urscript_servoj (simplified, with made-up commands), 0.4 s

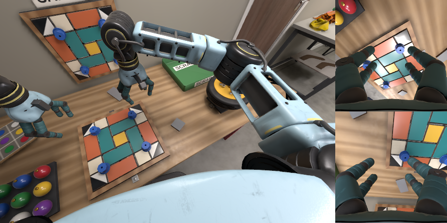R joints 88 12 -77 88 -93 102 146, 448 18 172, 1 0 -100, -34 94 0, 60, tips 18 -39 131, 19 38 131, -19 38 131, -19 -37 131. L joints 101 76 -90 124 98 -97 -147, 384 291 170, 0 0 -100, 96 -27 0, 60, tips 19 38 131, 19 -38 131, -19 -38 131, -19 38 131. Torso joints 692. Base. Head -14 57. Camera 120 -16 529, 52 -13 -84, -25 -97 0
right: servoj([1.5364, 0.2036, -1.3420, 1.5377, -1.6218, 1.7853, 2.5481])
right: rq_move(117)
right: set_thumb([0.018, -0.039, 0.131])
right: set_index([0.019, 0.038, 0.131])
right: set_middle([-0.019, 0.038, 0.131])
right: set_ring([-0.019, -0.037, 0.131])
left: servoj([1.7594, 1.3351, -1.5648, 2.1653, 1.7151, -1.7005, -2.5721])
left: rq_move(118)
left: set_thumb([0.019, 0.038, 0.131])
left: set_index([0.019, -0.038, 0.131])
left: set_middle([-0.019, -0.038, 0.131])
left: set_ring([-0.019, 0.038, 0.131])
set_torso([0.692])
set_base([0.000, 0.000, 0.0000])
set_head([-0.2483, 0.9997])

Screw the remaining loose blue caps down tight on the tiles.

right: servoj([1.5455, 0.2241, -1.3521, 1.5547, -1.6008, 1.7826, 2.5491])
right: set_thumb([0.018, -0.038, 0.131])
right: set_index([0.019, 0.039, 0.131])
left: servoj([1.7623, 1.3468, -1.5640, 2.1651, 1.7138, -1.7108, -2.5816])
left: set_thumb([0.019, 0.039, 0.131])
left: set_middle([-0.019, -0.037, 0.131])
set_base([0.000, 0.000, 0.0005])
set_head([-0.2465, 0.9994])
